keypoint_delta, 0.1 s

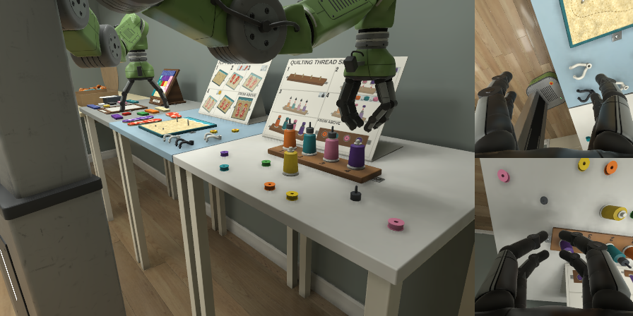R 261 154 653, -2 100 -2, -71 0 70, 16, tips 19 -16 146, 18 16 147, -18 16 147, -18 -16 147. L -332 160 1096, -1 100 0, 96 0 28, 126, tips 18 74 147, 18 -74 147, -18 -74 147, -18 74 147. Base. Camera 297, -2 32 95, 100 5 0

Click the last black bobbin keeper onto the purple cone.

R494498499505499497499499504t500500500i500500500m500500499r500500500 L495500499501500501501501501 B472523449
